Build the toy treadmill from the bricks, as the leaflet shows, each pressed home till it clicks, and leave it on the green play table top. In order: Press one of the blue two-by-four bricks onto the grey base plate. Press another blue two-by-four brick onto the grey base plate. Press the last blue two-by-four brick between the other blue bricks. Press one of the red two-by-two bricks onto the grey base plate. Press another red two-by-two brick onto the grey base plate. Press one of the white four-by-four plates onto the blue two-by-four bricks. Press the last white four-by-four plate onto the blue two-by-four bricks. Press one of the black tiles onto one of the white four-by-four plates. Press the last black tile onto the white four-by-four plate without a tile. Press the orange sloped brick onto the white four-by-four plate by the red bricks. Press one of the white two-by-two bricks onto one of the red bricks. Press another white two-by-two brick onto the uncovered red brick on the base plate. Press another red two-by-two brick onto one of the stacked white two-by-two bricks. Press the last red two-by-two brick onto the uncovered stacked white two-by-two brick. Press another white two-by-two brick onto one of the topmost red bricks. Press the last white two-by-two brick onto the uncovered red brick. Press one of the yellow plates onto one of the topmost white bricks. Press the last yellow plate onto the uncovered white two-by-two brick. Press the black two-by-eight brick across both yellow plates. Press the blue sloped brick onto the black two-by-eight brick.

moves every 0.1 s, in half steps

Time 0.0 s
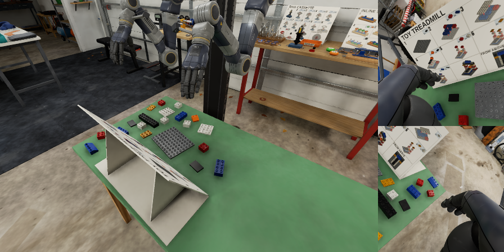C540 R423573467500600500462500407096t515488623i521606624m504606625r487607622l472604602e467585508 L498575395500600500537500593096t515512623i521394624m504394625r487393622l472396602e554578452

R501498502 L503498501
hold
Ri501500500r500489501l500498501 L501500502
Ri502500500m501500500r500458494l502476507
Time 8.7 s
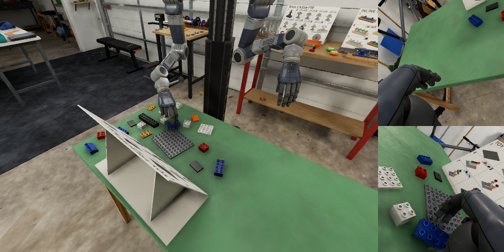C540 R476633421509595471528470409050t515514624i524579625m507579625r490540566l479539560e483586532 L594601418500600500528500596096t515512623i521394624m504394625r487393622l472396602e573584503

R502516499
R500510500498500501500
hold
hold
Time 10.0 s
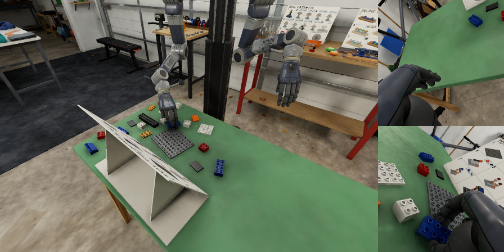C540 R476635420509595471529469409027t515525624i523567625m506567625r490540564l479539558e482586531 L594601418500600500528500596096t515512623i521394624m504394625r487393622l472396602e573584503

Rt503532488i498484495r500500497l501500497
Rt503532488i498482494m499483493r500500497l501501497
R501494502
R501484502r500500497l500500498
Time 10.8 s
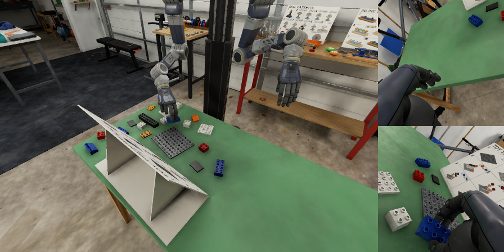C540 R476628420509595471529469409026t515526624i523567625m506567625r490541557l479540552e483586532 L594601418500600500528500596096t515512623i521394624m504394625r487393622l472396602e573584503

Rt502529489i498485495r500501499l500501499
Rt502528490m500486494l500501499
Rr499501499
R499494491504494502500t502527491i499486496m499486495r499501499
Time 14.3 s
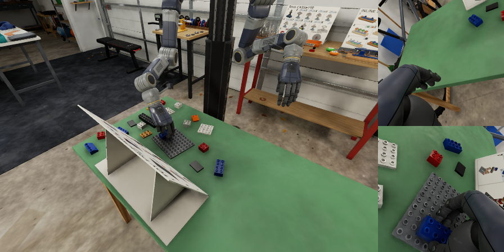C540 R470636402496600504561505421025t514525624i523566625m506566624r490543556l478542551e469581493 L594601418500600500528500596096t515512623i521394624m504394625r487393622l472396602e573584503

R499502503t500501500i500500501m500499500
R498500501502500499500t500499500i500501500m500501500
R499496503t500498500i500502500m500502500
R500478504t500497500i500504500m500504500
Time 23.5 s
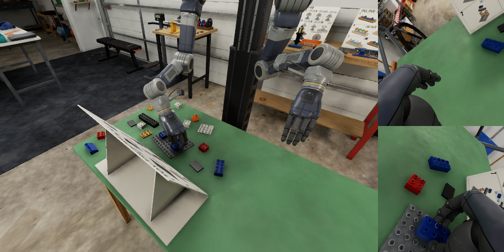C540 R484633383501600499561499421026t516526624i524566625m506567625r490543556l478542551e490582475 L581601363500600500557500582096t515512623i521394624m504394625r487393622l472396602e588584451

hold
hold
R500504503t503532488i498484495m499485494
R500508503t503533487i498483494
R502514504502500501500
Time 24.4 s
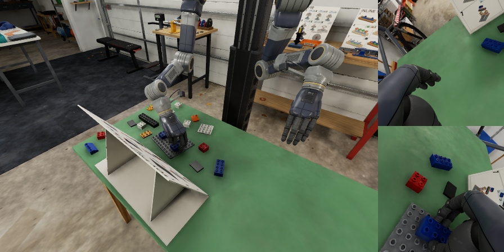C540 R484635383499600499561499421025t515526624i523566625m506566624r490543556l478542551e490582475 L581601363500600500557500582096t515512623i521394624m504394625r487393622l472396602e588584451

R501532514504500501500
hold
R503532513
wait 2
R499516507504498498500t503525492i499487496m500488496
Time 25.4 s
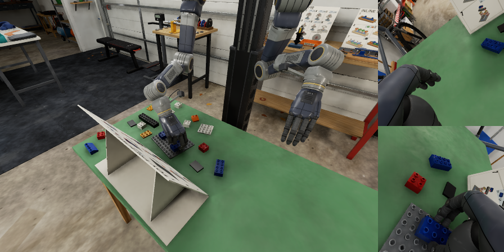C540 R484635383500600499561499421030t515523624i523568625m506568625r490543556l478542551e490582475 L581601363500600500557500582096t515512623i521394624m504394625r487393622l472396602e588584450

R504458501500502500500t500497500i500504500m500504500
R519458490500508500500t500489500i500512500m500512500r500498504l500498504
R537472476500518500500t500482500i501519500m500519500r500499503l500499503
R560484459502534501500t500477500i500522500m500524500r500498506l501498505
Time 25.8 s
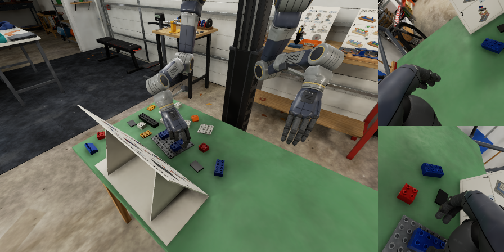C540 R487628381500600499557499418046t515516624i523577625m506577625r490542558l478541553e491582474 L581601363500600500557500582096t515512623i521394624m504394625r487393622l472396602e588584451

R578492445500548500500t501481500i500519500m500519500r500500504l500500503
R584498442500556500500i500511500r500500504l500500503
R580504444500558500500r500500502l500500502
R580506444500560500500t500499500r500500502
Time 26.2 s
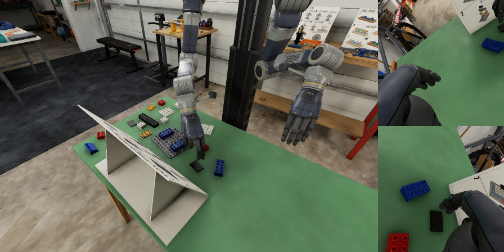C540 R505627368500600501519501402091t515494624i524600625m506600625r490541564l478540558e496581470 L581601363500600500557500582096t515512623i521394624m504394625r487393622l472396602e588584451

R580506444499558502500r500500502l501500501
R574506447497548500500l501500501
R565510455497538500500r500499501
R548512467499526502500r500499501
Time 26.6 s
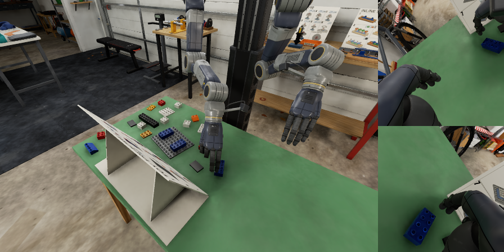C540 R521629356500600500482500402091t515493624i524600625m506600625r490541566l479540559e505576458 L581601363500600500557500582096t515512623i521394624m504394625r487393622l472396602e588584451

R532510480500516500500l500499501
R515506491498508499500
hold
hold
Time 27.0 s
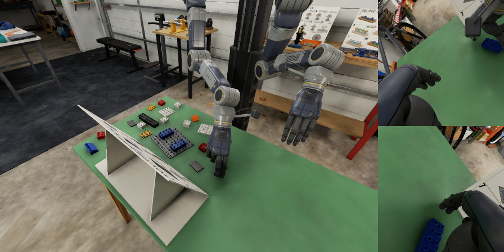C540 R525631353500600500475500403091t515493624i524600625m506600625r490540566l478539560e508573454 L581601363500600500557500582096t515512623i521394624m504394625r487393622l472396602e588584451

R500498503
R500500503t500506500i500496500m500495500
R496510505t500513500i500488500m500487500
R492522506t500513500i500489500m500487500
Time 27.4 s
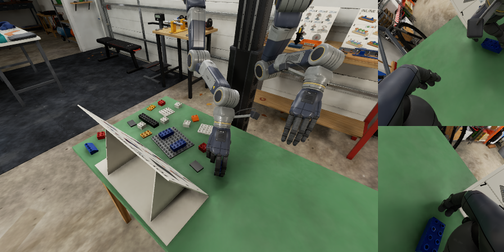C540 R525632353500600500475500403073t515503624i524591626m506591625r490540566l478539560e508573454 L581601363500600500557500582096t515512623i521394624m504394625r487393622l472396602e588584451

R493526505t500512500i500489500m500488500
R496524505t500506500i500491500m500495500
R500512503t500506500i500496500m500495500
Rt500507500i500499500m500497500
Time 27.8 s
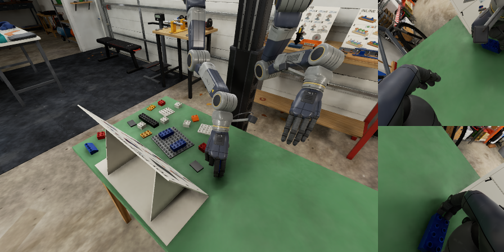C540 R524636354500600500475500403060t515509624i524584626m506584625r490540566l478539560e508573454 L581601363500600500557500582096t515512623i521394624m504394625r487393622l472396602e588584451

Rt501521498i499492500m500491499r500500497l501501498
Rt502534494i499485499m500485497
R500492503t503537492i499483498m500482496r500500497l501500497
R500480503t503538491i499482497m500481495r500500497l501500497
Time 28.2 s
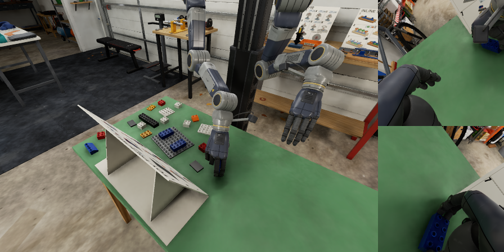C540 R524635354500600500475500403057t515511624i524584626m506584625r490540563l479539557e508573454 L581601363500600500557500582096t515512623i521394624m504394625r487393622l472396602e588584451

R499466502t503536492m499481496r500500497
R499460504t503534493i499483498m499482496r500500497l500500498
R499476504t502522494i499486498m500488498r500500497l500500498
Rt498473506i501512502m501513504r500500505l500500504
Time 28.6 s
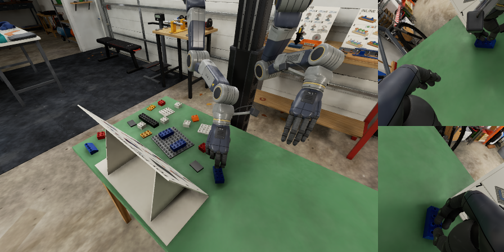C540 R524629354500600500475500403006t518544618i522565623m506565621r490540560l479539554e507574455 L581601363500600500557500582096t515512623i521394624m504394625r487393622l472396602e588584451

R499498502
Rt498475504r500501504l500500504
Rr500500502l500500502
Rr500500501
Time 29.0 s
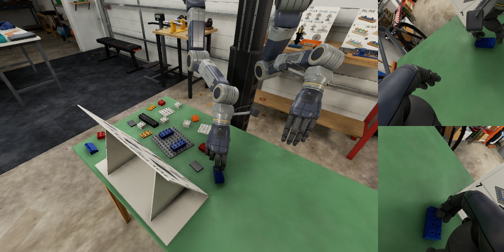C540 R524629354500600500475500403050t515514624i524580625m507580625r490540566l479539559e507574455 L581601363500600500557500582096t515512623i521394624m504394625r487393622l472396602e588584451

hold
Rt500501500
R500492497500494500500t500492500i500508500m500508500
R496480489500482500500t500484500i500516500m500517500
R494484479500472500500t500481500i500517500m500518500
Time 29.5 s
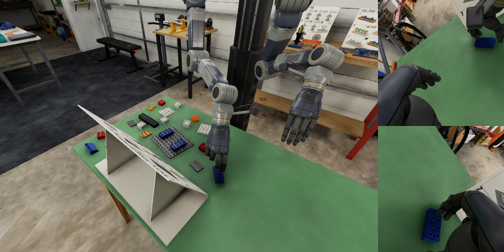C540 R524627352500600500481500402067t515506625i524589626m507588626r490540566l479539560e506573454 L581601363500600500557500582096t515512623i521394624m504394625r487393622l472396602e588584451

R492502472500468500500i500511500
R492516475500472500500
R494520482498478499500
R496514492498486499500
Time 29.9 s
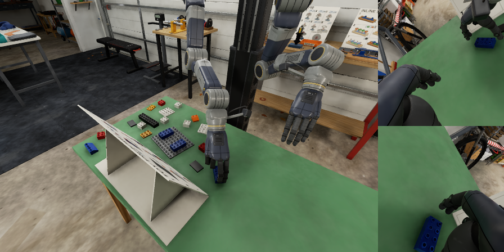C540 R522629347500600501500501400091t515493624i524600626m507599626r490540566l479539560e504569449 L581601363500600500557500582096t515512623i521394624m504394625r487393622l472396602e588584451

hold
hold
hold
R500500503
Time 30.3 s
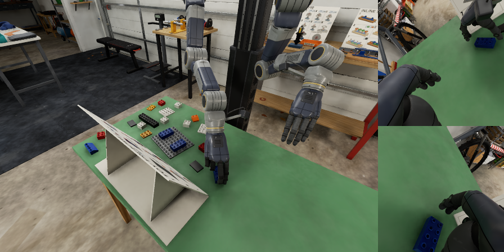C540 R522631346500600500504500400091t515493624i524600626m507599625r490540566l479539560e504569449 L581601363500600500557500582096t515512623i521394624m504394625r487393622l472396602e588584451

R499508502
R500514503
R500516503
R500518503
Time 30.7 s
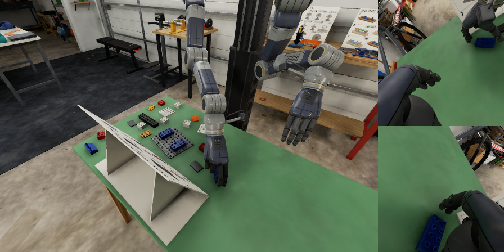C540 R522634346500600500504500400091t515493624i524600626m507599625r490540566l479539560e504569448 L581601363500600500557500582096t515512623i521394624m504394625r487393622l472396602e588584451

R500516503
R500514503
R499508502
hold
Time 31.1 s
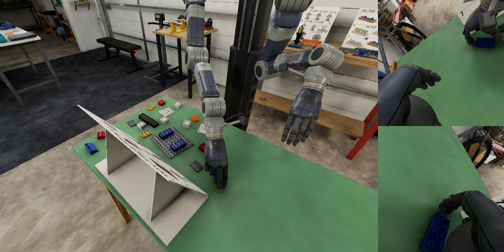C540 R522637346500600500504500400091t515493624i524600626m507599625r490540566l479539560e505568447 L581601363500600500557500582096t515512623i521394624m504394625r487393622l472396602e588584451

hold
Rt500504500i500497500m500496500
Rt500512500i500489500m500488500
Rt500511500i500489500
R500498503t500510500i500490500m500488500
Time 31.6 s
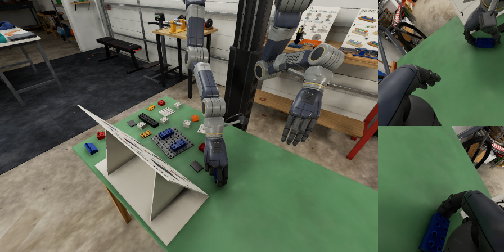C540 R522637346500600500504500400069t515505625i524589626m507588626r490540566l479539560e505568447 L581601363500600500557500582096t515512623i521394624m504394625r487393622l472396602e588584451

Rt500510500i500490500m500495500
Rt500504500i500497500m500495500
Rt500499500i500502500m500499500
Rt501512499i499495499m500493498r500500499l500500499
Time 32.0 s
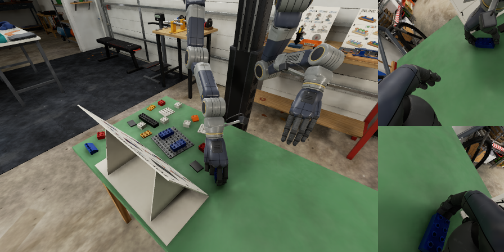C540 R522637346500600500504500400062t515507625i524585626m507584626r490540566l479539560e505568447 L581601363500600500557500582096t515512623i521394624m504394625r487393622l472396602e588584451

Rt502527496i499488499m499487497r500500497l500500497
Rt502536493i499483498m499482496l501500497
R500496503r500500497
R500488503t502536492i499481498m500480496r500500497l501501498
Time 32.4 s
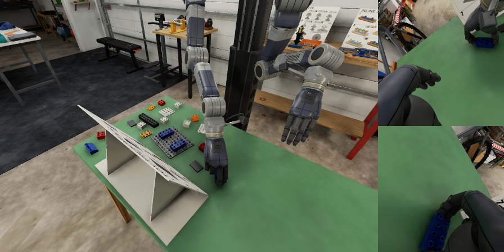C540 R522637346500600500504500400058t515510624i523583625m506583625r490540563l479539557e505568447 L581601363500600500557500582096t515512623i521394624m504394625r487393622l472396602e588584451

R500478503t502534493i499482498m500481496r500500497l501500498
R500466503t501532494i499484498m500482496r500500497l500500498
R499460502t501529495i499486499m499484497r500500497l500500498
R499472502t501526496i499488499m499486497l500500498
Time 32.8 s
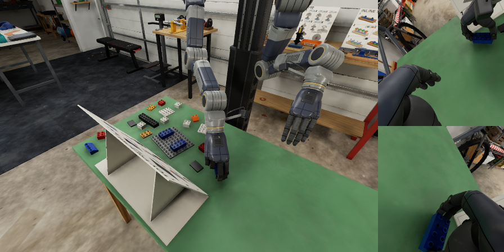C540 R522629346500600500504500400058t515510625i524583626m506583625r490540559l479540554e504569449 L581601363500600500557500582096t515512623i521394624m504394625r487393622l472396602e588584451

Rt501523497i499489499m499487498r500501498l500501498
Rt501522497
Rt501521497i499490499m500488498l500501499
R498498506r499501499l500501499
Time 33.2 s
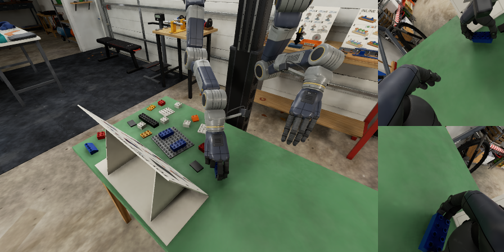C540 R522629346500600500504500400058t515510624i523583625m506583625r491541557l479541552e504569449 L581601363500600500557500582096t515512623i521394624m504394625r487393622l472396602e588584451

R482496522500506500500t501523497i500489499m500487497
R461496541500514500500t501526496i500488499m500486497r500501499
R441492563500528500500r500502499
R427486577500538500500
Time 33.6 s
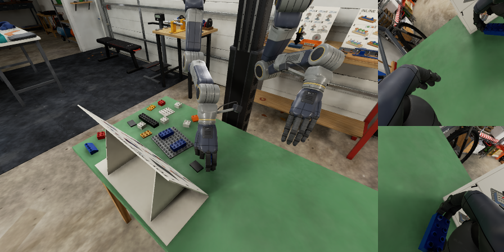C540 R512628356500600500489500401058t515510624i524583625m507583625r490542556l478542551e502576458 L581601363500600500557500582096t515512623i521394624m504394625r487393622l472396602e588584451

R420482582502546501500i499488499
R420482582502552501500
R423484582502554501500
R423486582502554501500
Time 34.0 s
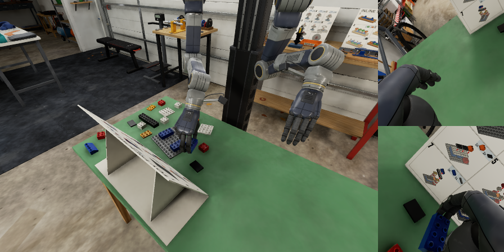C540 R495624374500600500452500412058t515510624i524583625m507583625r490543556l478542551e501583474 L581601363500600500557500582096t515512623i521394624m504394625r487393622l472396602e588584451

R420490582502554501500
R421500580502550501500
R433516569503540500500
R448530553503530500500t502525497
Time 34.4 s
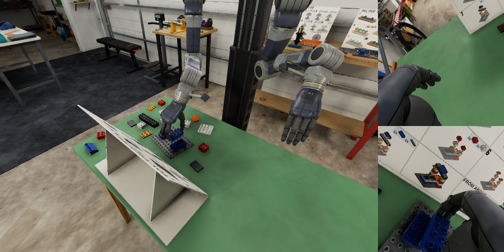C540 R480626390501600501426501433058t515510624i524583625m507583625r490543556l478542551e502586485 L581601363500600500557500582096t515512623i521394624m504394625r487393622l472396602e588584450

R469538531502520501500
R487536515502512501500
R498522506
R500506503
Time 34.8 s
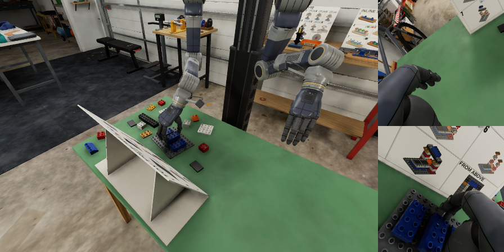C540 R477632392500600501421501439058t515509624i524582625m507582625r490543556l478542551e502586487 L581601363500600500557500582096t515512623i521394624m504394625r487393622l472396602e588584450

Rt502527496
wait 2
R498502499500500503500
R497506497501500506500
R498508499501500506500
